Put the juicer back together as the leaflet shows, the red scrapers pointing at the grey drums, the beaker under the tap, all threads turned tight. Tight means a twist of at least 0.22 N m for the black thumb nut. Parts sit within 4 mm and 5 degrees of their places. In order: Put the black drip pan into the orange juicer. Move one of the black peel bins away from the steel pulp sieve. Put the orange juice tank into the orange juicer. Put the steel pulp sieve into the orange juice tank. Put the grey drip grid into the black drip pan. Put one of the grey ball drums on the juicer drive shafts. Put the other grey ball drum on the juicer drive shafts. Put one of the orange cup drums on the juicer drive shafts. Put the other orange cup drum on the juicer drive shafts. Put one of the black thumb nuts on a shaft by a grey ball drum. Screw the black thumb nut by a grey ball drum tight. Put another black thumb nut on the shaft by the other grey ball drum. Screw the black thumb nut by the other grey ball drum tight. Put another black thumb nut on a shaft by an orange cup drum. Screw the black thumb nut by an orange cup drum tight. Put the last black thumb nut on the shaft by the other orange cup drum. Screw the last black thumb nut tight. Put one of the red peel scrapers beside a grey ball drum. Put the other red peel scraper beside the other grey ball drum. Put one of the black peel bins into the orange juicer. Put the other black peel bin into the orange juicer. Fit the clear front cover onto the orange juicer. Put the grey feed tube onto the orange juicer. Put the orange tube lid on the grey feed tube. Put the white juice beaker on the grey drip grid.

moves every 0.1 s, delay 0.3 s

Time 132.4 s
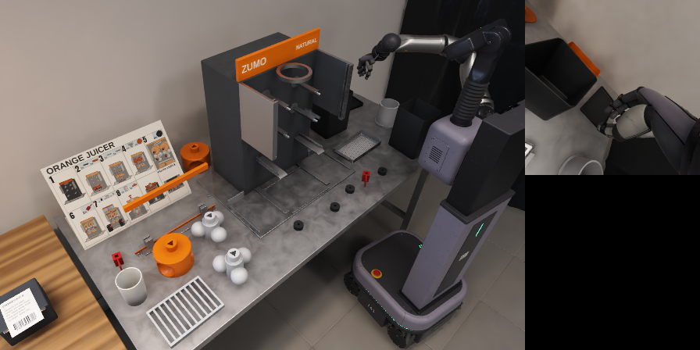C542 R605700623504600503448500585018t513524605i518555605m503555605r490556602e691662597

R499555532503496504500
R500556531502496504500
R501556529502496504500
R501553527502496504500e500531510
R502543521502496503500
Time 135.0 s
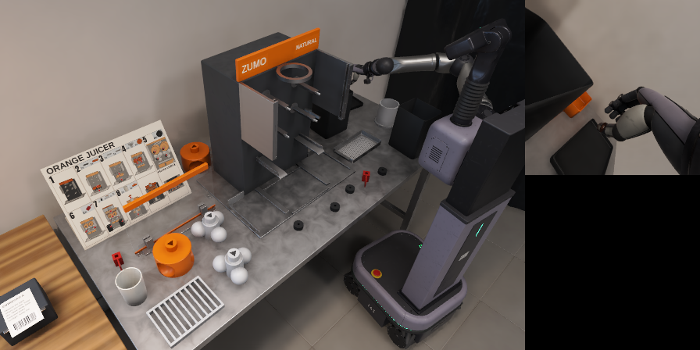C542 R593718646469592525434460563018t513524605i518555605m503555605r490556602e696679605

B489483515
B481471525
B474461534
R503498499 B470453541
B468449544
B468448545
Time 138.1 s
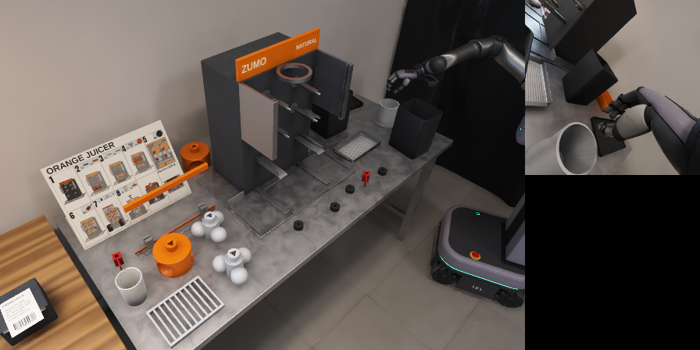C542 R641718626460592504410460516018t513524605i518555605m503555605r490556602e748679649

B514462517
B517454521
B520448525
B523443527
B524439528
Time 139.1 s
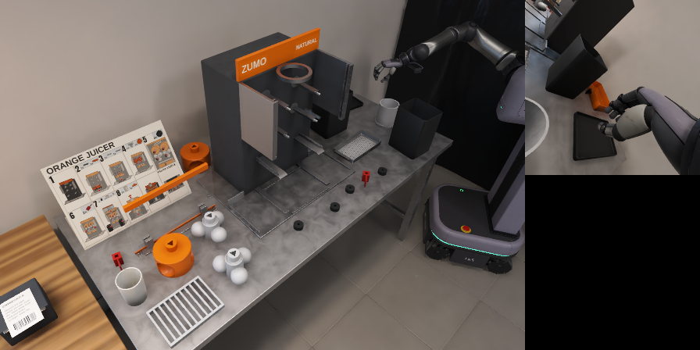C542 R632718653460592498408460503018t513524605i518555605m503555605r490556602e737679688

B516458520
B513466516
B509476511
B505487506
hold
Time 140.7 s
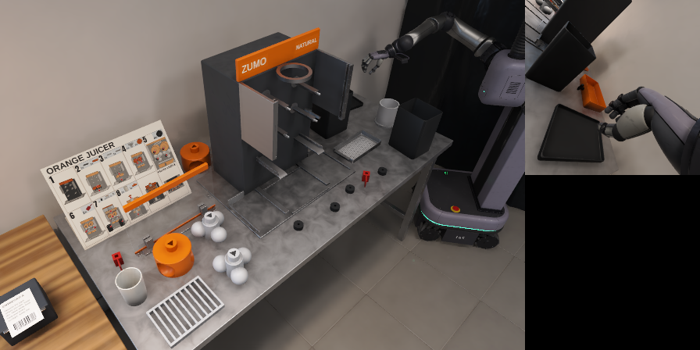C542 R623718670460592494409460492018t513524605i518555605m503555605r490556602e722679720

R482541523498481508500
R487536522500481505500
R490530521501482502500
R493523522503484498500
R495518522505486494500
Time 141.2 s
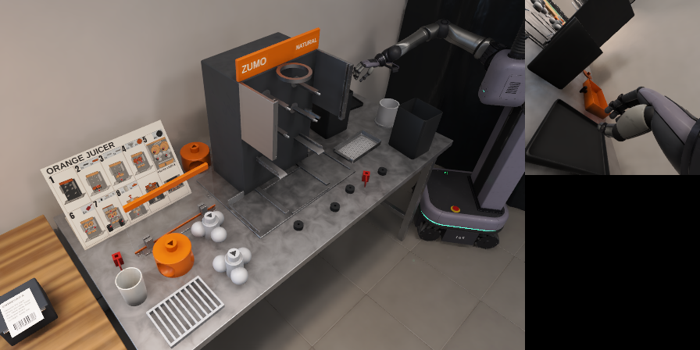C542 R615732677451586484417449477018t513524605i518555605m503555605r490556602e721690722

R498510518505489492500
R499504512505493492500
hold
R501499502503499497500
hold
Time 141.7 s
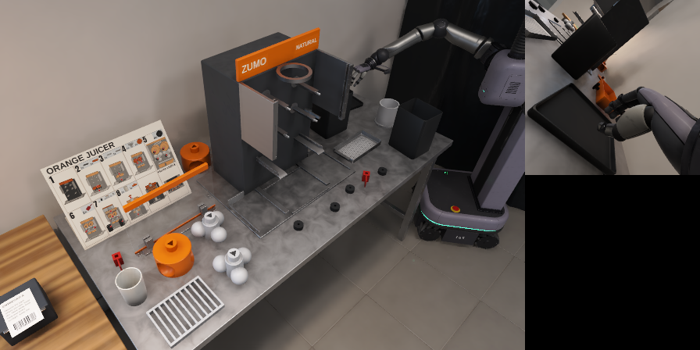C542 R612743686459588477423452458018t513524605i518555605m503555605r490556602e714684713

hold
hold
R500499499500500500500
hold
hold
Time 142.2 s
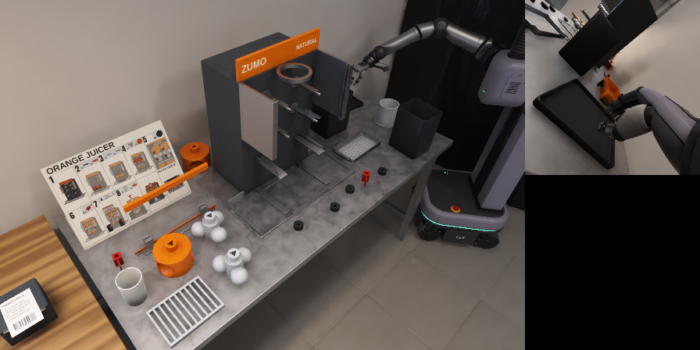C542 R612743688464591479422458454018t513524605i518555605m503555605r490556602e712682709

hold
R501506499
R502514500
R502526501500499500500
R502535501
R501536500
R501530500
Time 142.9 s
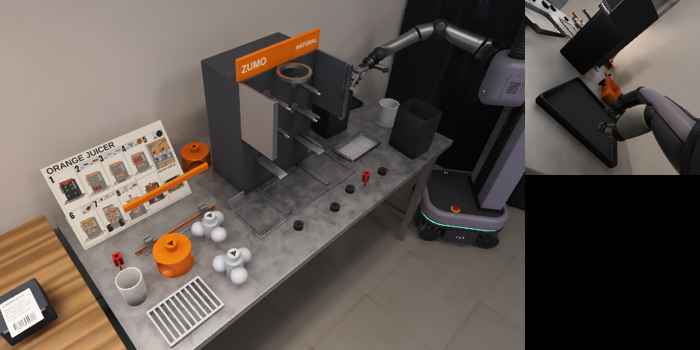C542 R612746688464591479422458454018t513524605i518555605m503555605r490556602e712684709

R501521499500500501500
R501513499
R501507499
hold
hold
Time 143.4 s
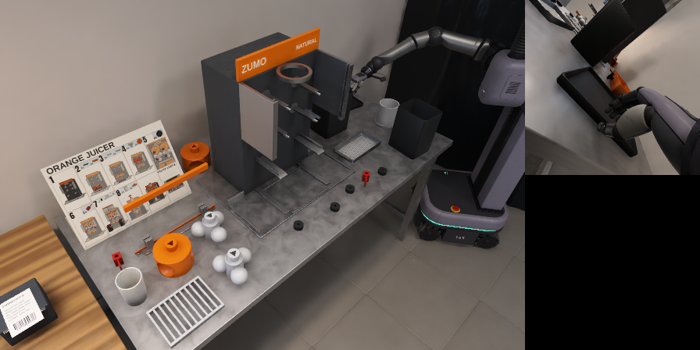C542 R613759688464591478422458453018t513524605i518555605m503555605r490556602e710693710

Rt500504500i500495500m500495500r500495500
Rt500505500
Ri500494500m500494500r500494500
Rt500504500i500494500m500494500r500494500
Rt500503500i500494500m500494500r500494500
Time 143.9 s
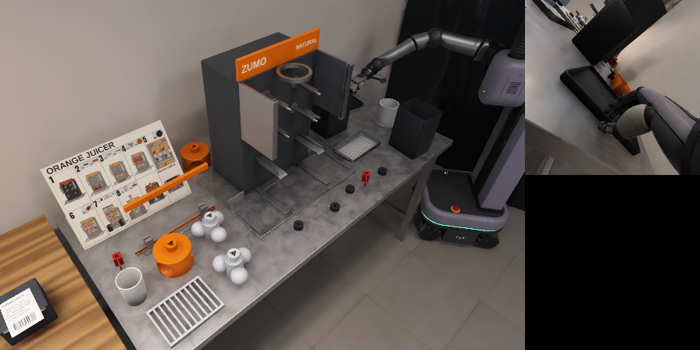C542 R613760688463590478423457453012t513527604i518552606m503552606r489553602e710695710

Rt500504500i500493499m500494499r500494500
Rt500501499i500497499m500499499r500498499
Rt501509497i499495498m500498499r500497499
Rt502517493i499492496m500496498r501497498
Rt502521491i499489495m500495497
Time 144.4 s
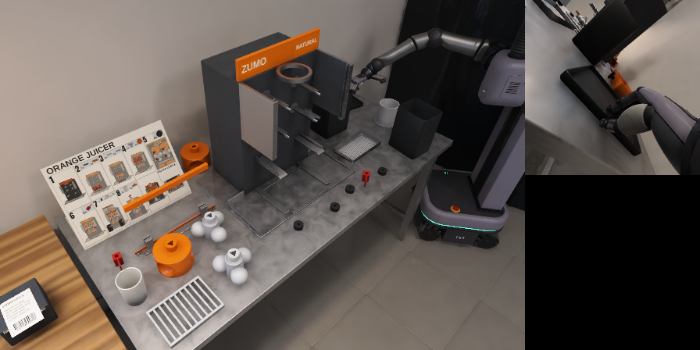C542 R613760688463590478423457453001t513531605i518545606m503545606r489546603e710695710

R500497499m501495497r501496498
R500492499i499488495m501494497r500497499e500493498
R500484499e499487497
R501473499
R501465499
R501465499
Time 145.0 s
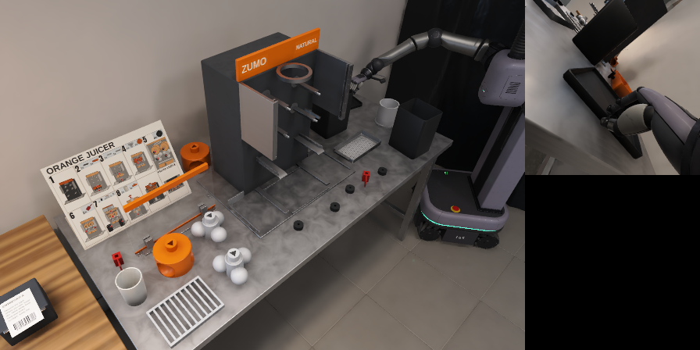C542 R613760688464591478422458453000t513534604i517545605m504544605r490545602e710695710

R501472500
R501483499
hold
hold
Rt501518492i500486494
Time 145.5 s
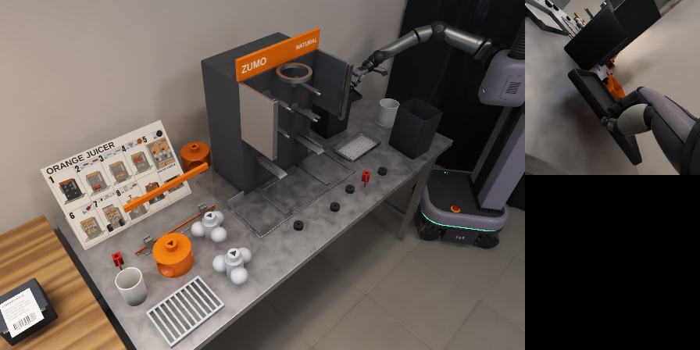C542 R613749688464591478422458453000t514534604i516546606m504544605r489544602e711686709

hold
hold
R502490495499501501500
R503481491499502502500t500518492i503485493m500496498r500498499
R506465483499503503500
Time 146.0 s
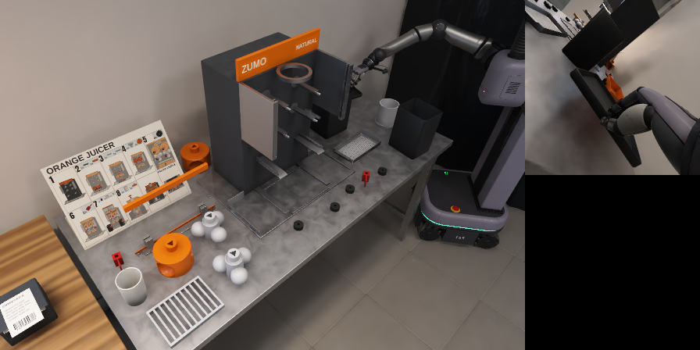C542 R613747688464591478422458453000t513534604i514545605m504544605r489543602e712684709

R508453476499505504500
R511445470500505505500
R513441467500505506500
R515440467501505506500
R516440467501506507500
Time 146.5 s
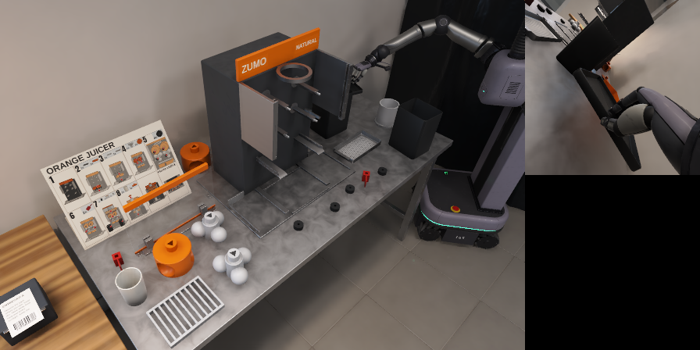C542 R614738684461589478422455456000t513534604i514545605m503543605r489542601e715678711

R517441468500506507500
R517445469500506507500
R515455475500505505500
R511468481500503504500t499518492i502484493
R507481488
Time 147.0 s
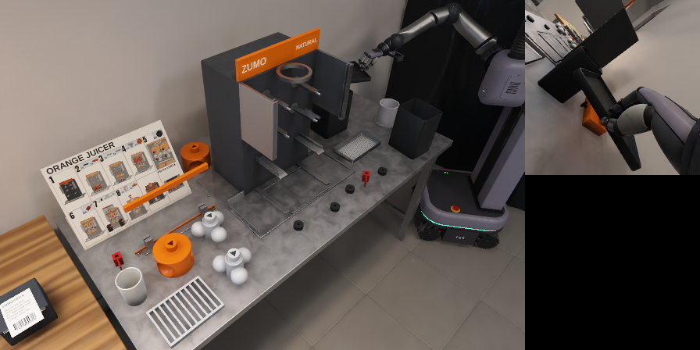C542 R619715671452586483423449462000t513534604i514545605m503543605r489542601e724665713

Ri500486494
R501495497500501501500i497491497
hold
Ri501486494r501496498
R501499499
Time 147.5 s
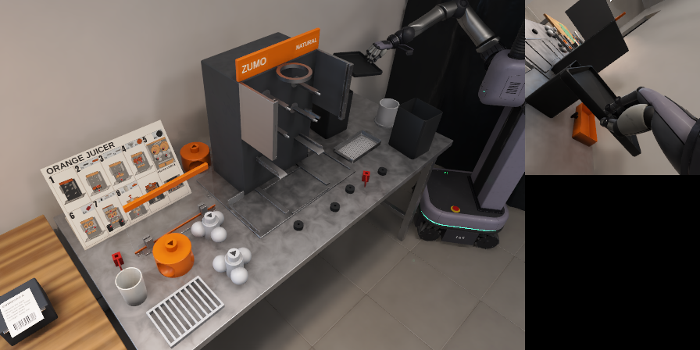C542 R623702664447583485424445466000t513533604i519543605m503544605r489545602e728660712

Ri497488494
Ri495493497 B500502500
B499508502
Ri498489495 B498517504
Rt500517493i499485494 B496527506
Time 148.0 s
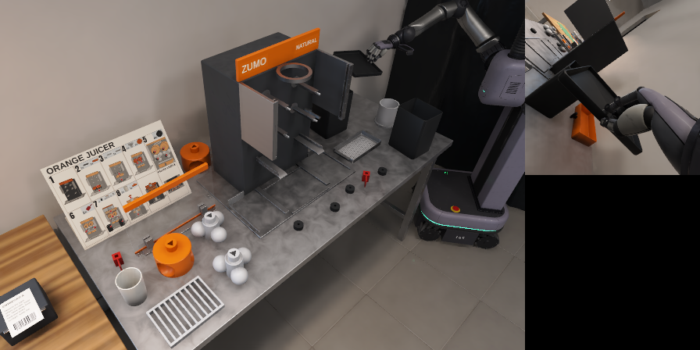C542 R623702664447583485423445467000t513533604i521543605m503544605r489545602e728660712

B495536508
B494543510
Rt499518492i497488495 B493550512
B492556513
B491561514
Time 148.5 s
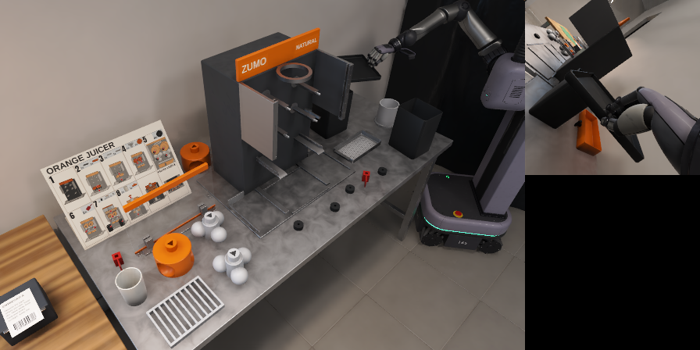C542 R622702651447583484424445465000t513534604i520545606m503544605r489544602e726660700

B490565515
B490567516
B490569516
B490569516
B490569516
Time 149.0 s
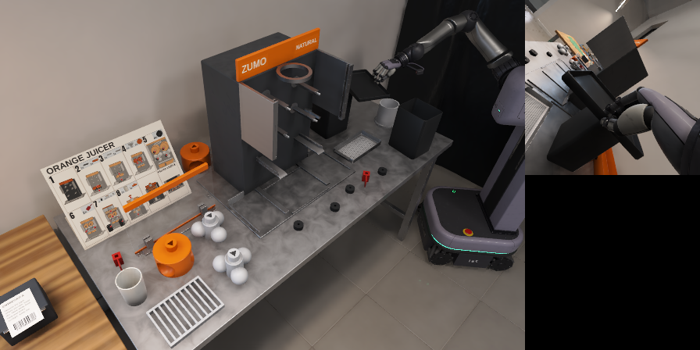C542 R620702612448583482426445462000t513533604i520545606m503544605r489544602e721660667

B490566516
B491563515
Rt500518492m500496498r501495498 B492558514
B492552512
B493546510
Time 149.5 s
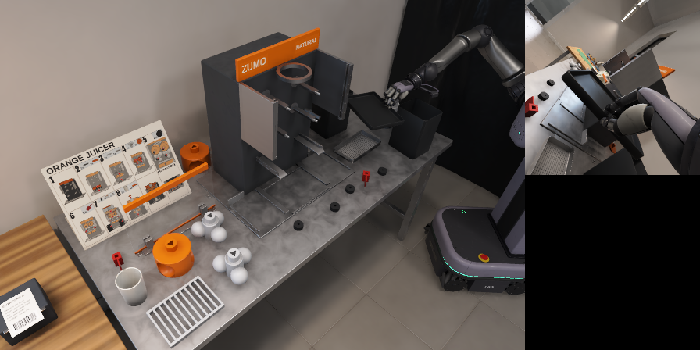C542 R620702565449583479428445457000t513533604i520545606m503544605r489544602e718660626

B495539509
Rt501518492i497488494m501496498r501494497 B496530507
B497521505
B498512503
B501506501
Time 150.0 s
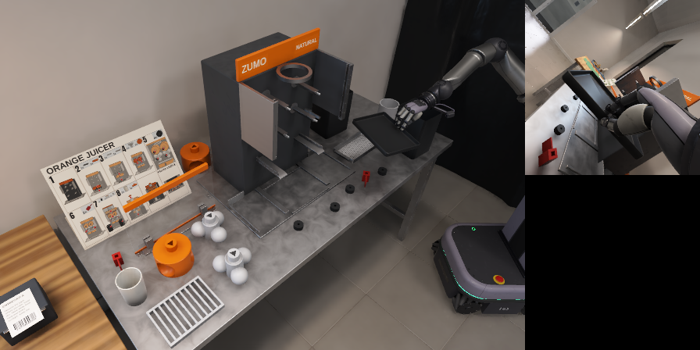C542 R622702531450583477430445454000t513533604i520545606m503544605r489544602e717660596

B506507498
B512516495
B520527493
Ri496486494 B527536491
B532543489
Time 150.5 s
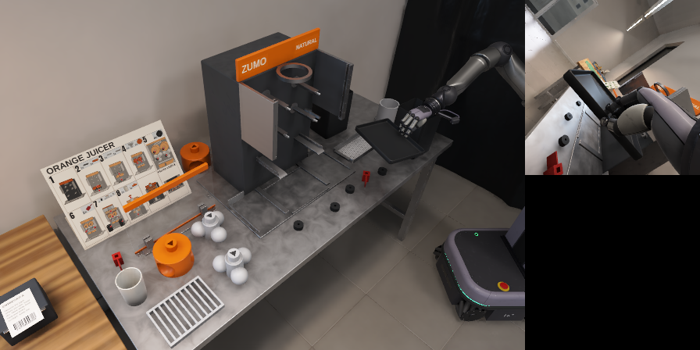C542 R622702523450583476431445454000t513534604i520545605m503544605r489544602e716660588

B535548487
B538551487
B539552487
B538551487
B536547487
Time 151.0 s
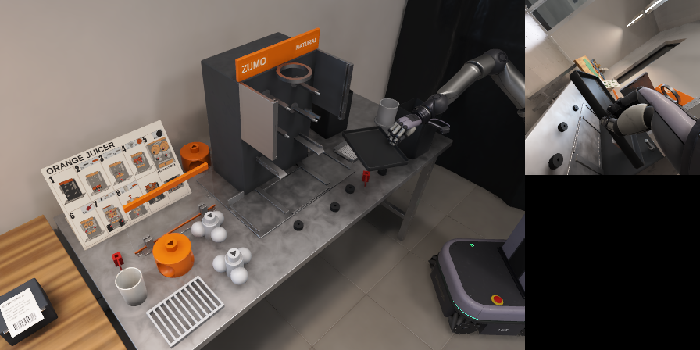C542 R607702509449583478429445456000t513534604i516546606m503544605r490542601e704660571

B533542488
B527536490
B521529493
B514519495
Rt499517493i500484493 B507509497
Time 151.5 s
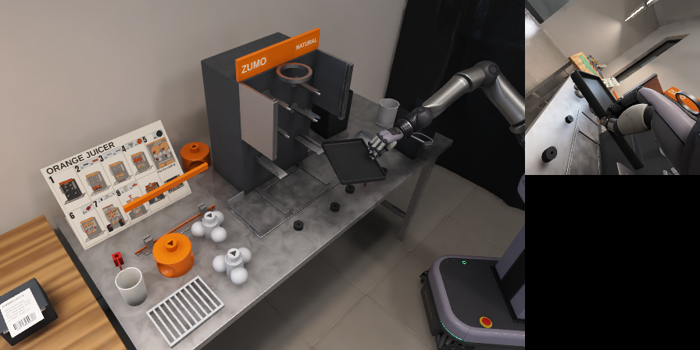C542 R586702491448583480427445459000t513534604i516546606m503544605r490541601e686660549

B507506497
B516512494
B529520489
Ri497487494m500497499 B538526486
B539527486
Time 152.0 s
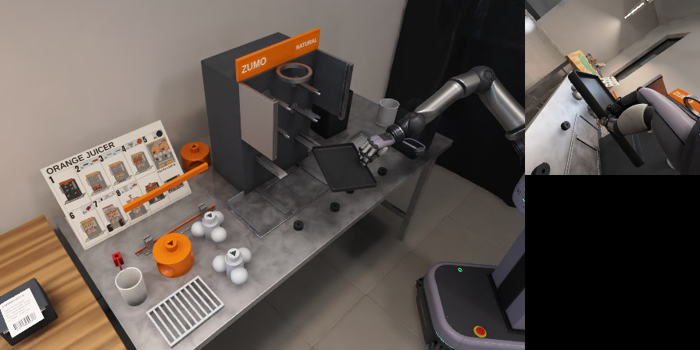C542 R579702486448583481426445461000t513534604i519546606m503544605r490542601e680660542

B532523488
B520515492
hold
hold
hold
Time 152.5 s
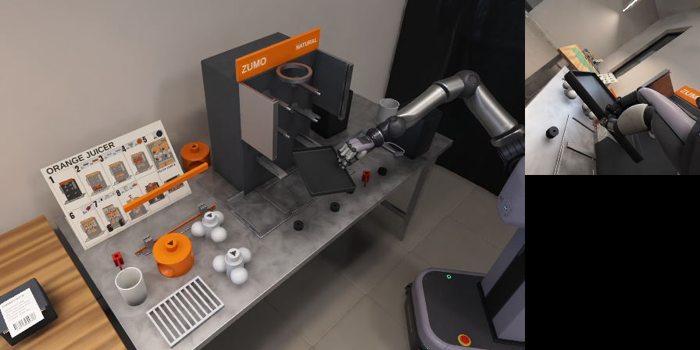C542 R560703483448584484424445464000t513533604i520545606m503544605r489543601e664660534

hold
hold
hold
hold
R504506496499503498500
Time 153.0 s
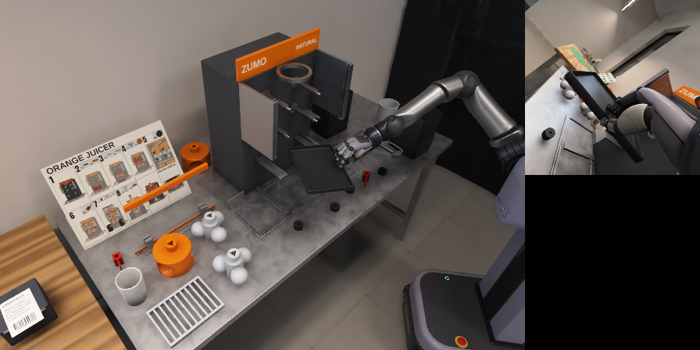C542 R559702483447583484424445465000t513533604i519545606m503544605r489543601e663660534

R505515493499506495500
R506530489498513491500t500518492i497486493
R505541488498519489500
R501548492498525489500
R495548498499528491500
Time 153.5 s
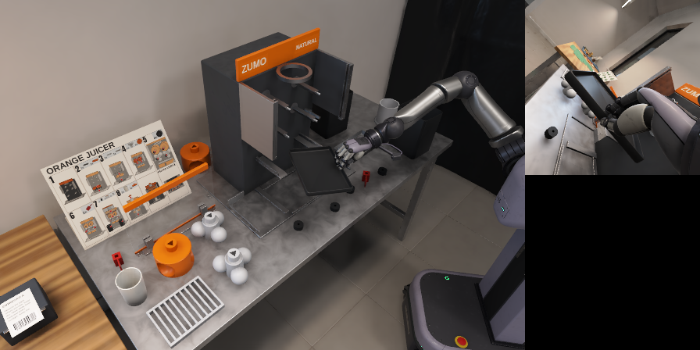C542 R560704482449584485422446467000t513533604i519545606m503544605r489543601e662661533

R488544506500530494500
R483539512500531497500
R478535518501531499500
R475533523502531502500
R474531526502531503500
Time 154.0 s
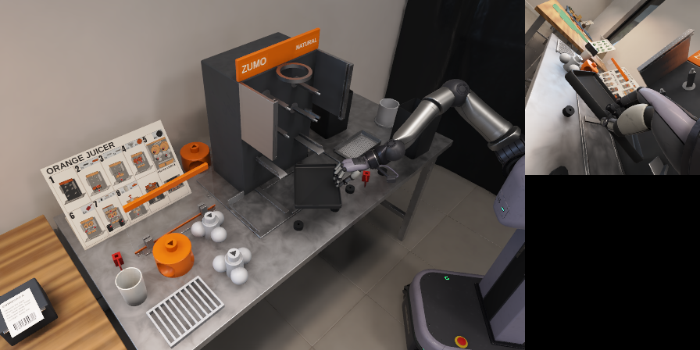C542 R559723481458591498409458496000t513533604i519545605m503544605r489543601e654665527

R474530529502531505500
R476530529502530506500
R479530528502528506500
R485526522502523505500
R491520516502517504500
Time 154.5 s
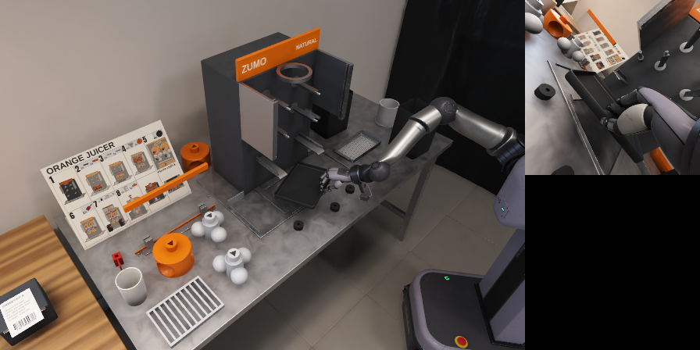C542 R549737491461590516416457535000t513533604i519545605m503544605r489543601e643675515

R496511509
Ri497485493r501494497
hold
hold
hold
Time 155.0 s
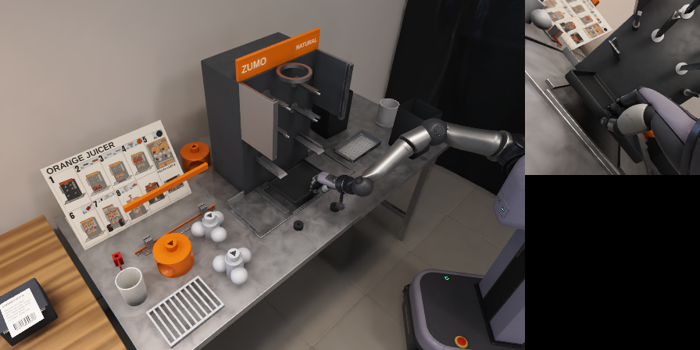C542 R543747500463588530433452557000t513533604i519545605m503544605r489543601e637688505

hold
hold
hold
R501498500
hold
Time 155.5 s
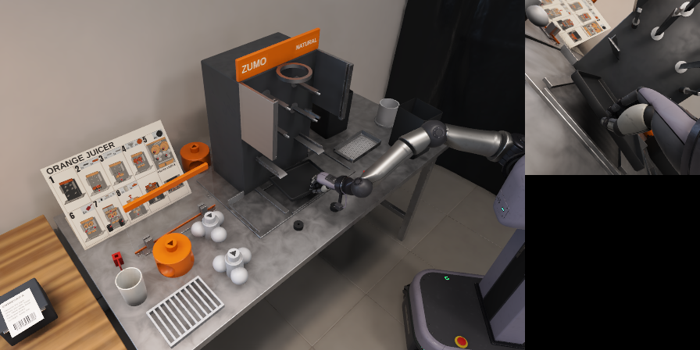C542 R542748501463588530434452558000t513534604i516546606m503543605r490541601e637689505

hold
R501498499501499500500
R501499499502497499500
R501499499502494498500
R501500500503491498500
R501500500502491498500
R501500500502493499500
hold
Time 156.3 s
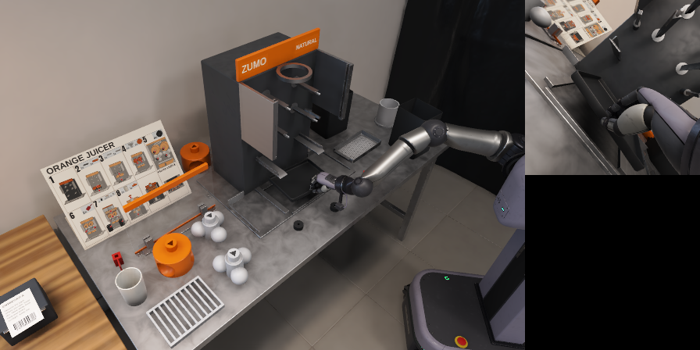C542 R543748501463588530432452555000t513534604i516546606m503543605r490541601e637688506

R501498499
Rt499517493r501497499
hold
hold
R501502499
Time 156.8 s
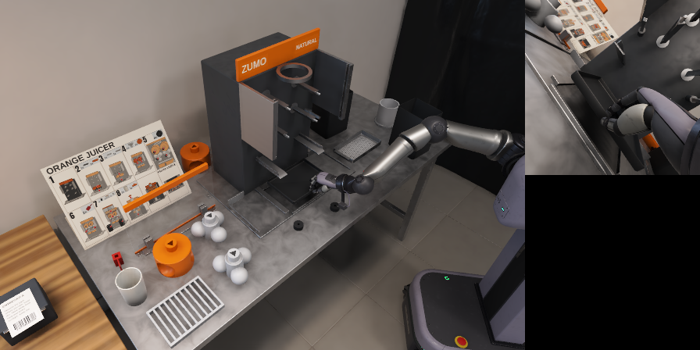C542 R543748501462588529426452548000t513534604i516546606m503543605r490541601e638687508

R501507500
R500513500499499500500
R499517501499499499500
R499515501498499498500
R499511501498500497500
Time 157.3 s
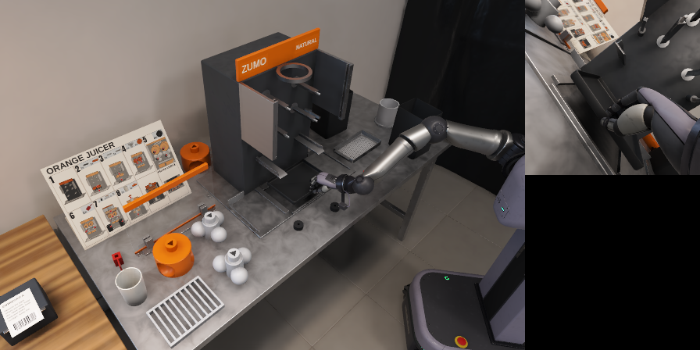C542 R543749501462588529426452548000t513534604i516546605m503543605r490541601e637687508

R499506500498500496500
R499504500497500496500
R497502500
R496502501498500499500
R496502501499500501500
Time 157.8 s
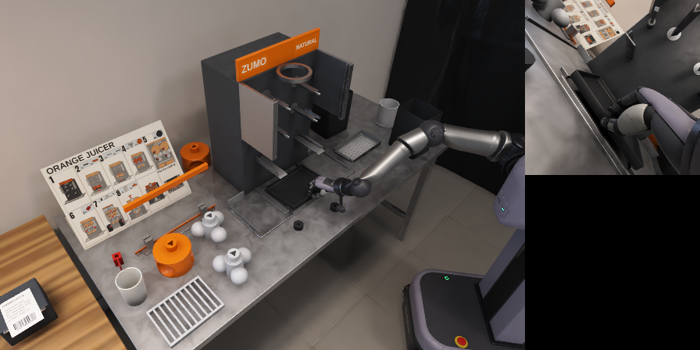C542 R542755501464590526425456549000t513534604i516546605m503543605r490541601e637691508

R497502500500500502500
hold
R500500499501500502500
R502500499502500502500
hold
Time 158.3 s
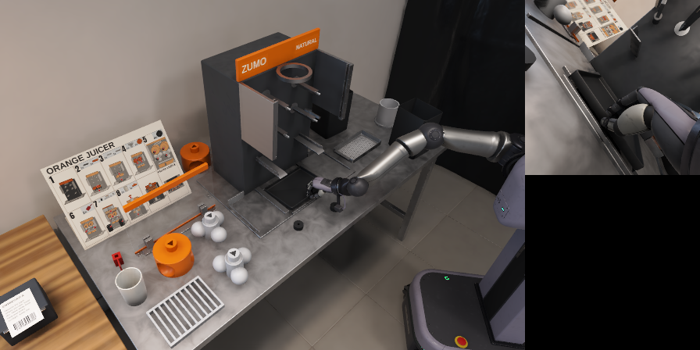C542 R540756502466591523424459550000t513534604i516546605m503543605r490541601e636693507

hold
hold
hold
Rt499508497i500492497m500499499r500498499
Rt500499500i500499500m500499500r500499500
